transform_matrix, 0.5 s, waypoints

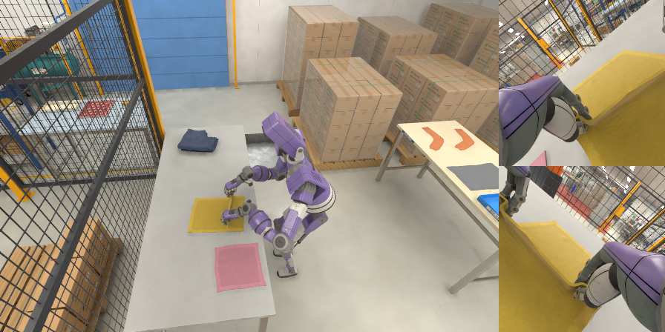R 465 -101 875, 21 5 -98, 95 21 21, 0, tips 16 40 123, 21 55 124, 5 50 125, -13 49 121. L 491 114 874, 20 -5 -98, -95 22 -21, 0, tips 13 -43 122, 24 -51 124, 3 -54 125, -13 -48 122. Base. Camera 465 1112 2262, -8 -73 -68, -99 11 1
right matrix: -0.218 0.953 0.209 0.465 0.976 0.213 0.045 -0.101 -0.001 0.214 -0.977 0.875; gripper: 0.000; thumb: 0.016 0.040 0.123; index: 0.021 0.055 0.124; middle: 0.005 0.050 0.125; ring: -0.013 0.049 0.121
left matrix: -0.222 -0.954 0.202 0.491 -0.975 0.216 -0.049 0.114 0.004 -0.208 -0.978 0.874; gripper: 0.000; thumb: 0.013 -0.043 0.122; index: 0.024 -0.051 0.124; middle: 0.003 -0.054 0.125; ring: -0.013 -0.048 0.122
base: 0.000 0.000 0.000

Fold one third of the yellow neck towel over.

right matrix: -0.193 0.980 -0.037 0.482 0.981 0.193 -0.008 -0.101 0.000 -0.038 -0.999 0.856; thumb: 0.019 0.069 0.109; index: 0.020 0.041 0.118; middle: 0.005 0.040 0.120
left matrix: -0.202 -0.979 -0.037 0.509 -0.979 0.202 0.010 0.114 -0.003 0.039 -0.999 0.856; thumb: 0.019 -0.068 0.109; index: 0.020 -0.037 0.118; middle: 0.005 -0.044 0.120
